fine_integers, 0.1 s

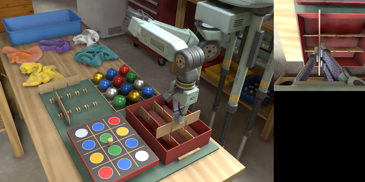R 565 253 131, 0 -1 -100, 2 -100 1, 2. Base. Camera 1076 776 751, -43 -69 -58, -86 52 2
56514,25326,13064,31354,287,-52,185,0,0,0

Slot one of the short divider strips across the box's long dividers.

56514,25326,11564,31360,285,-34,1,-2,7,2
